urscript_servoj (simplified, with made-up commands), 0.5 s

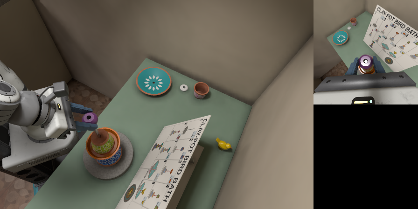R joints 70 -21 119 -143 -72 -79, 286 -243 339, 61 1 -79, 2 -100 0, 42. Torso joints 353. Base. Camera 341 -541 859, 22 45 -86, 92 -39 3
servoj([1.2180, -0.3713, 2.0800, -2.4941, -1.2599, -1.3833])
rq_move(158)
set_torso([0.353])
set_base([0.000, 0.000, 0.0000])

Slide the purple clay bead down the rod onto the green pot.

servoj([1.2164, -0.3336, 2.2913, -2.4270, -1.0645, -1.5523])
rq_move(186)
